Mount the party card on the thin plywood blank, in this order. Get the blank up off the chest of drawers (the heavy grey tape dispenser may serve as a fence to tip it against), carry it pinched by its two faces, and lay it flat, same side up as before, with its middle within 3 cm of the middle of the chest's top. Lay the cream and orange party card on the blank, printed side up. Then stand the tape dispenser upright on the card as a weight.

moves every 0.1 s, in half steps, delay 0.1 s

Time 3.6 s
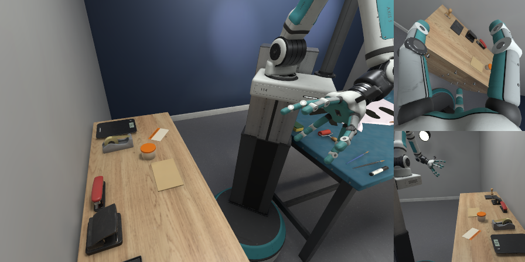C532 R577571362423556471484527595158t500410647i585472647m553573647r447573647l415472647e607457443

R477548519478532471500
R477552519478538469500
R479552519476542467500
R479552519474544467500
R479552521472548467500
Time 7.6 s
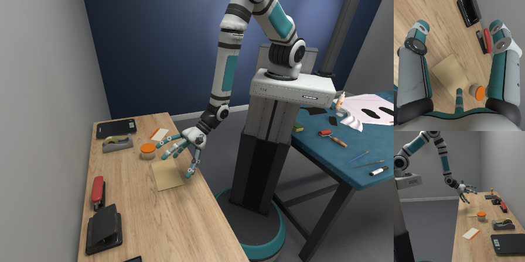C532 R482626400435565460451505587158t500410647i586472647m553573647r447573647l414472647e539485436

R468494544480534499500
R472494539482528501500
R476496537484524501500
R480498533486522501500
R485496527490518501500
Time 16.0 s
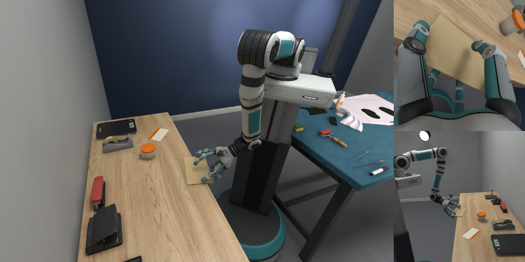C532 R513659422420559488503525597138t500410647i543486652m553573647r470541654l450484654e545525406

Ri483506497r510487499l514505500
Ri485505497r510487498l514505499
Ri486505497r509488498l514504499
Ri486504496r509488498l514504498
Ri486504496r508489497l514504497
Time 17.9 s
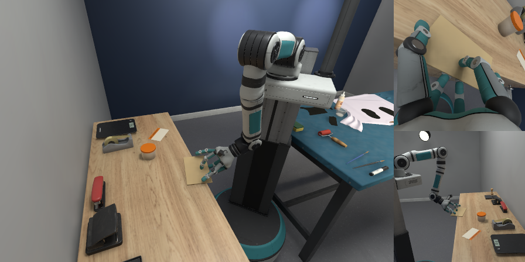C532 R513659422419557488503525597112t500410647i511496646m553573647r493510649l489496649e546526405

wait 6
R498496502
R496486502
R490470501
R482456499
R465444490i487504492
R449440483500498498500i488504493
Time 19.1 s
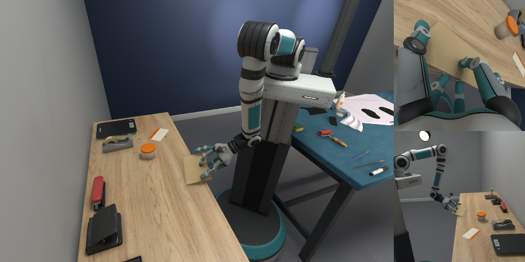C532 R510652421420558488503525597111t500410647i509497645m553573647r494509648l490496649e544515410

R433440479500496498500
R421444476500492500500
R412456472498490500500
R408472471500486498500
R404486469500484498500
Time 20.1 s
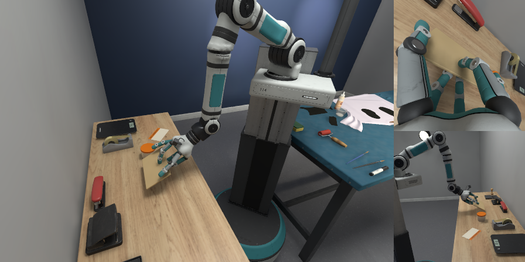C532 R464638405425561473485524596111t500410647i509497646m553573647r494509648l491496649e529500434

R453496484
R474496491
R490496497
R498496500
hold
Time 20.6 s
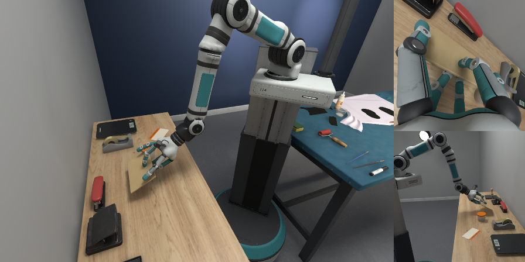C532 R454637402427562472484524596111t500410647i509497646m553573647r494509648l491496649e528502436

hold
hold
hold
R504498500
hold
hold
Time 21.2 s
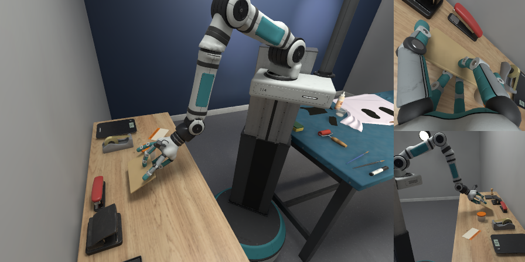C532 R455637402426562472484524596111t500410647i509497646m553573647r494509648l491496649e528502435

hold
R502504502
R502512502
R502522502
R502530502
R506534504
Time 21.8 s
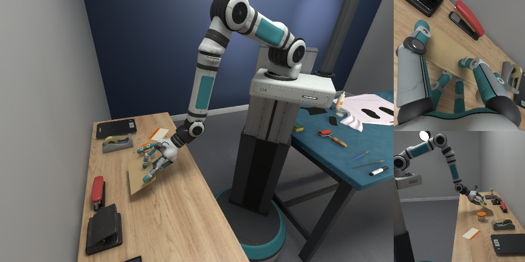C532 R455641402427562472484524596111t500410647i509497646m553573647r494509648l491496649e526506434

R510532505
R514530505
R514528505
R512526505
R510524505
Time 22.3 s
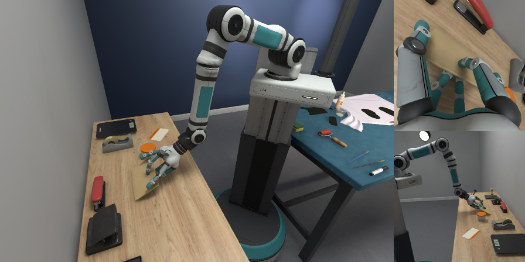C532 R457650403426562472484524596111t500410647i509497646m553573647r494509648l491496649e524513433

R508516506
R506510504
R504504502
hold
hold
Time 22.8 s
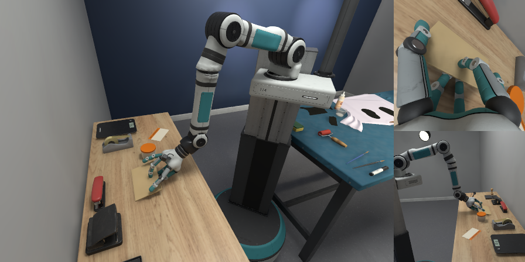C532 R458654403426562472484524596111t500410647i508497645m553573647r494509648l490496649e524516432

Ri505498500r498502500l497499500
Ri508497500r497504500l496499500
Rr497505500l495498500
Ri508498500r498503500l497499500
Ri508498500r500500501l500500501
Ri508498499r502498500l502501500
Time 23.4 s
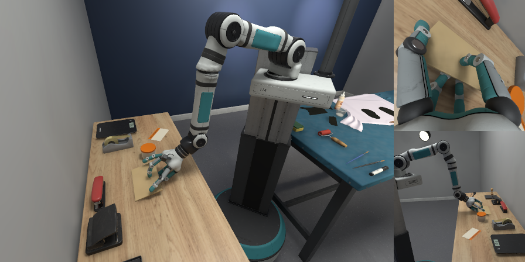C532 R459654403426562472484524596115t500410647i516494645m553573647r490513648l485495649e524516432

Ri508497499
Ri508497499
Ri510497500
Ri511496501l501500500
Ri510497501r501499500
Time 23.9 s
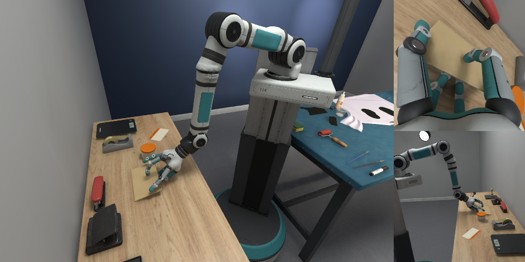C532 R458654403426562472484524596113t500410647i528491643m553573647r492511649l487496649e524516432

hold
hold
R510498505
R518498507
R527498511
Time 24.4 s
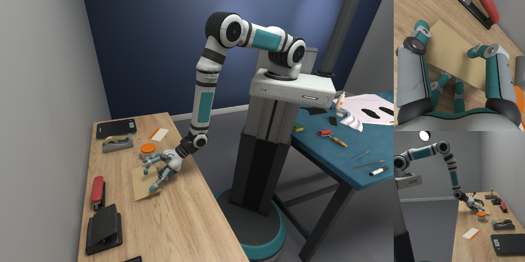C532 R460654404427562472484524596113t500410647i537488644m553573647r492511649l487496650e524516432

R533496512
R535494512
R533490510
R531478510
R525460511i500500501r499501499l499500499
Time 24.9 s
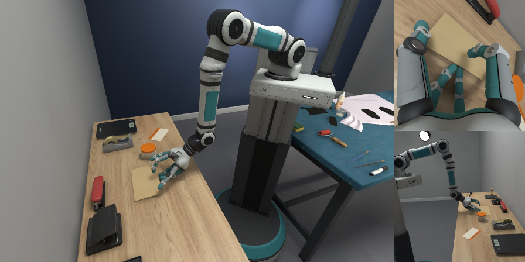C532 R468653406427562472484524596113t500410647i537488644m553573647r492511649l487496649e526512431

R514440507r498502499l497499499
R506430504i500500502r498503499l496499499
R502436502r499502499l498499499
R502450502r499501499l499500499
R500472502l500500499
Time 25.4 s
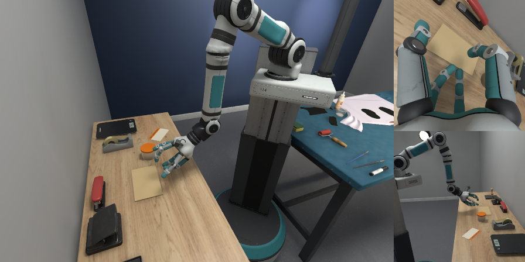C532 R470637408426562472484524596114t500410647i537488646m553573647r491513647l485495648e531497434

R500490500
hold
hold
R499490512500502500500t500511502i521493500m490486502r490514503l483495502
R495480526500504502500t500523500i525492500m486480500r472539500l455486500
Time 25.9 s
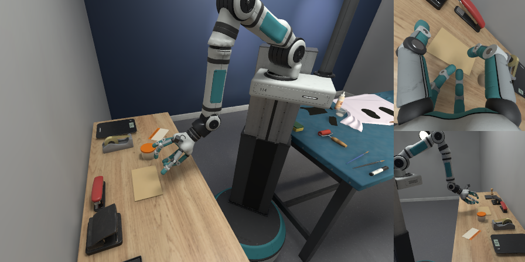C532 R470635407426562472484524596114t500410647i537488647m553572647r490513647l485495647e532496435

R490466549498510502500t500519499i526492499m489486499r471540499l453485499
R487454567498514502500t500510498i516495499m496495498r477531497l463488497
R484448581500518502500
R480450587500520504500i503499500l492497499
R479458591498520504500
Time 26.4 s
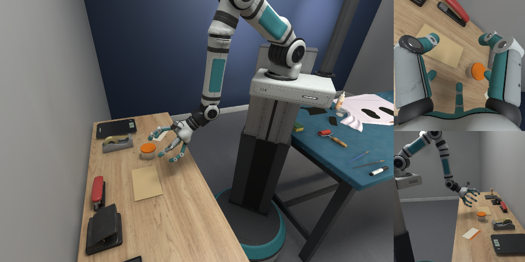C532 R467624424423560481495525597121t500431646i566479646m541556647r460554647l436479646e533486446

R479464593498522502500
R479470597500522502500
R479476597500522504500
R479486599500524504500
R479494599500524502500
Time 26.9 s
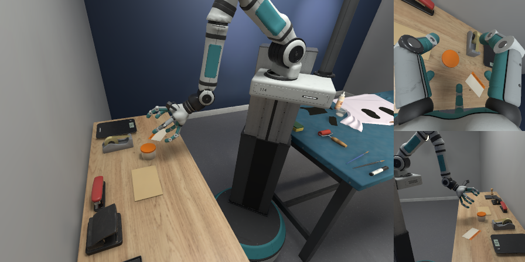C532 R460617450419558496513526596123t500431646i566479646m541557646r459556646l434478647e532481460

R477502599502522502500
R479510599502522502500
R479520597500522500500
R479526595500522500500
R481532589500520500500
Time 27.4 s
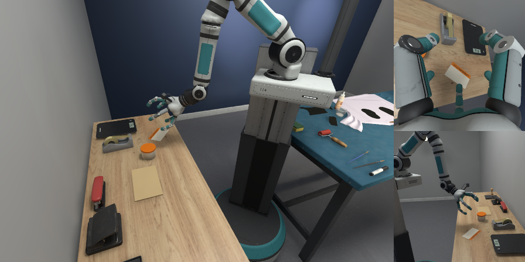C532 R454620477419558513533526591123t500431646i566479646m541557646r459556646l434478647e527485472

R484534579502518500500
R489526557502514500500
R494516532500508500500
R501506514500504500500
hold
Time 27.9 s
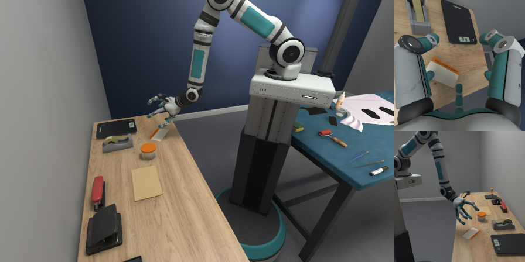C532 R450627494421558523544525586123t500431646i566479646m541557646r459556646l434478647e522491479

hold
hold
R490506503
R474514507
R455528514
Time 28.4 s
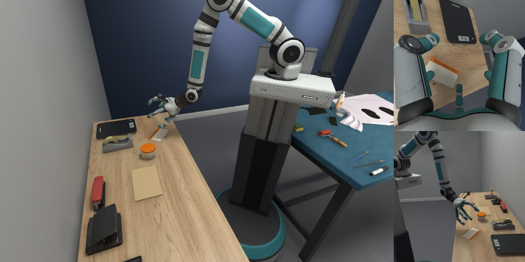C532 R449628494422558523544525586123t500431646i566479646m541557646r459556646l434478647e521494479

R439538521
R433542521
R439542519
R459540512
R480538507
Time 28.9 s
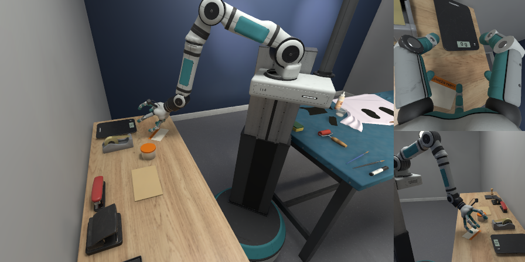C532 R432639499422558523544525586123t500431646i566479646m541557646r459556646l434478647e515508482

R494532502
R500524500
R502514500
R502508500
hold
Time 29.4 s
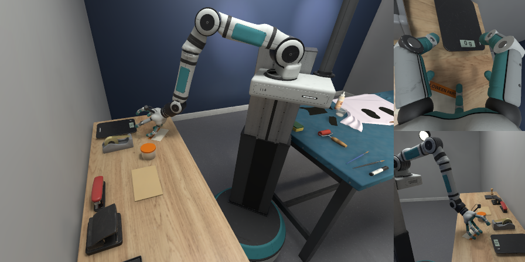C532 R430646500422558523544525586123t500431646i566479646m541557646r459556646l434478647e513514483

hold
hold
R510500497r499501500l498501500
R520500495500496502500
R535498486500490502500
R545498482500484500500r498502500l497501499
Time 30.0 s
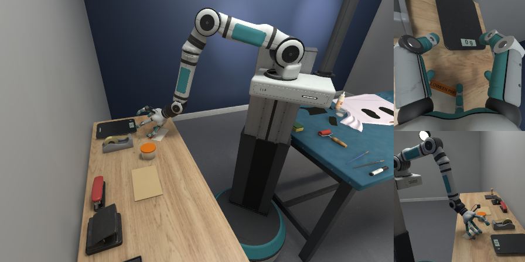C532 R433646499421557521542526587122t500431646i566479646m541557646r461555646l436478647e513513483

R551498479500478500500r497502500
R555498479500478500500l496501499
R559500485500484500500l497501500
R560500489500490500500r497501500
R560500491l497500500
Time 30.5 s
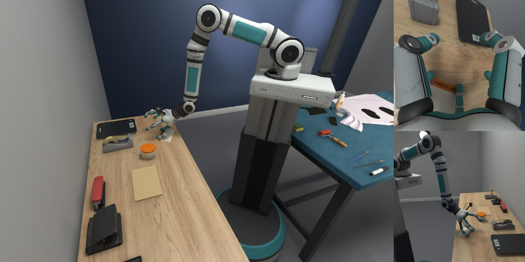C532 R447646494419557509528525593123t500431646i566479646m541557646r460556647l435479646e514510486

R558500493
R552500495
R542500498
R532500498
R524498499l497500500
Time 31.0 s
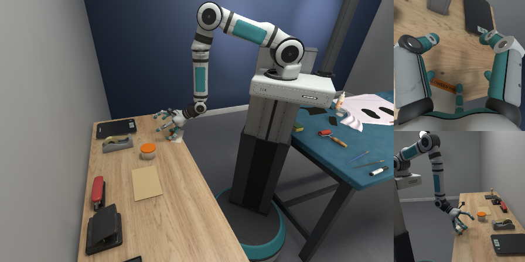C532 R459646492418557508526525593123t500431646i566479646m541557646r459556647l434479646e515508487

R514488499
R508476502500498500500l497500500
R526472505500490502500r501500500l500499500
R551474509500480504500l502500500
R573482514498470506500
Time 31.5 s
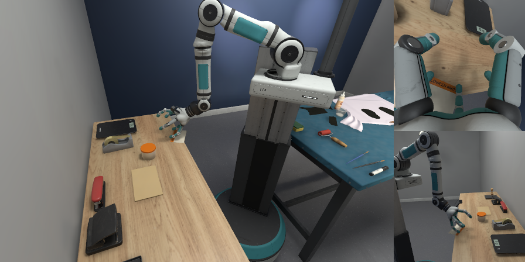C532 R465642492418557503521525594124t500431646i566479646m541557646r458557647l432479646e517504492

R585490518498466508500l502500500
R591496517498464508500
R589498515498464508500
R577510512498468506500
R561528509498474504500
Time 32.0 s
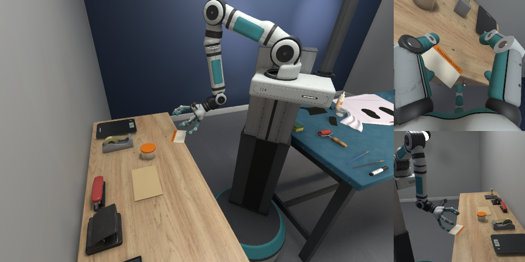C532 R487640496417552478490526596124t500431646i566479646m541557646r459557647l434478646e527508520

R532554504
R508574500498494502500
R494570492500498500500
R486554491
R477532489
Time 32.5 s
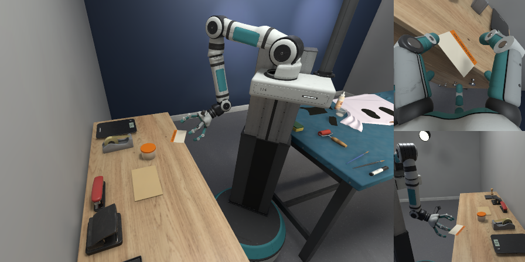C532 R492655496419550469481527594124t500431646i566479646m541557646r459557647l434478646e526526527

R473516487
R477506489
R484502491
R494500494
hold
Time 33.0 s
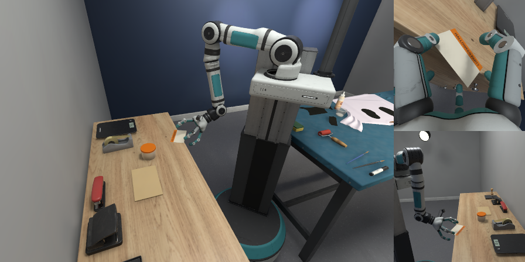C532 R486659494419550469481527594124t500431646i566479646m541557646r459557647l434478646e522527522

hold
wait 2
R500500498
R500500496
hold
R502498498
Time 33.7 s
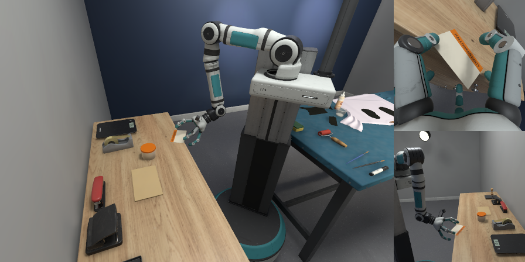C532 R485659494419550470481527594124t500431646i566479646m541557646r459557647l434478646e522528521

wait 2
Ri482506500r512484500l519506500
Ri489504503r509488502l513504502
Ri491503503r505494504l507502504
Ri492502503r505494503l507503503
Ri490503502r505493503l508503503
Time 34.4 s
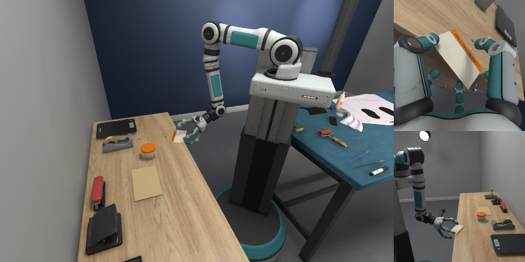C532 R485659494419550470481527594115t500430646i554483649m541557646r466547650l445482650e522528521

Ri488504501r505493503l508503503
Ri488504500r505493502l508502502
Ri487504500r505493502l508502502
Ri487504499r506492501l509503501
Ri487504499r506491501l510503501
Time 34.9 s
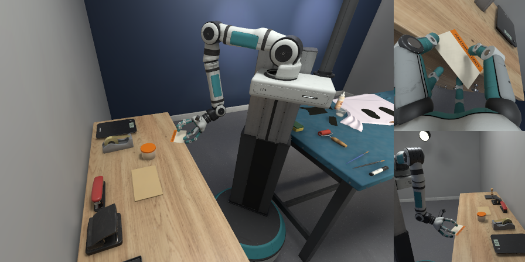C532 R485659494419550470481527594106t500430646i536488650m541557646r474536653l458486653e522528521

Ri487504498r507490500l511504500
Ri487504498r508489499l512504499
Ri487504497r509488498l513504498
Ri487504496r509488497l513504498
Ri487504495r509488496l513504497
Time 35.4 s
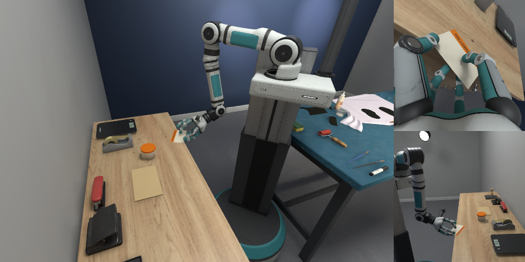C532 R485659494419550470481527594093t500430646i517494647m541557646r486520652l475492652e522528521

Ri487504494r509488495l513504496
Ri488504494r507490495l513505495
Ri488504494r505493497l510504496
hold
Ri489504495r503495498
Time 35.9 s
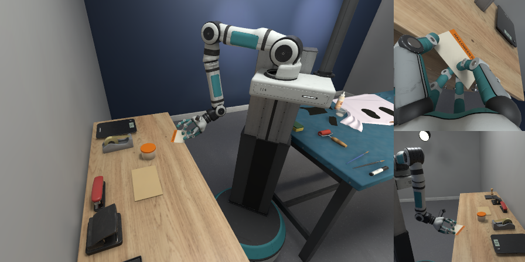C532 R485659494419550470481527594085t500430646i504499641m541557646r493510648l488496648e522528521

Ri489504494r505492496l506502498
Ri488505492r507489494l510503496
Ri486506489r509488493l512503495
Ri485506487r511487491l514504493
Rr512486489l516504491
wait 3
R500494498
R498484496
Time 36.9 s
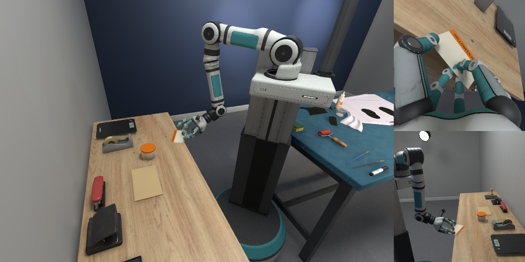C532 R486659494419550469481527594084t500430646i503499642m541557646r494508648l490496648e522527522

R496470492
R489460485500498500500
R478456467500496500500
R467458448500492500500
R464462428502486500500
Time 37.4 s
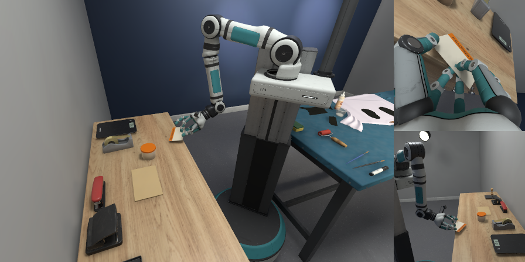C532 R482650489420550468479527594083t500430646i503499642m541557646r495508648l491496648e520517513

R468468416502482498500
R483478409502480496500
R501488404504480496500
R515494399504482496500
R519496397504482494500
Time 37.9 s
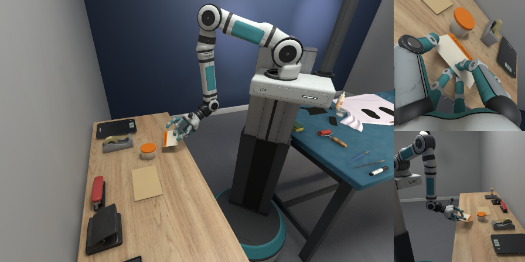C532 R477645465428554456464526590083t500430646i503499642m541557646r495508648l491496648e515509491

R521496397504482494500
R523498397504484494500
R523498397504484494500
R519496397506484494500
R505498404506486494500
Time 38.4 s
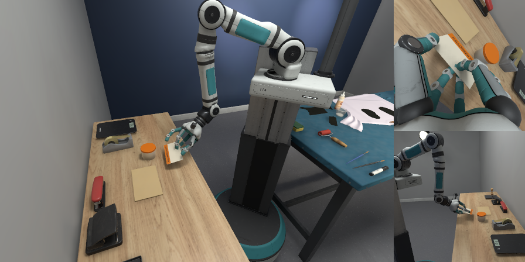C532 R482645436439560448452525584083t500430646i503499642m541557646r495508648l491496648e516505466

R487498411504490494500
R460496424502492496500
R437496435502494498500
R425498448502496498500
R426498458
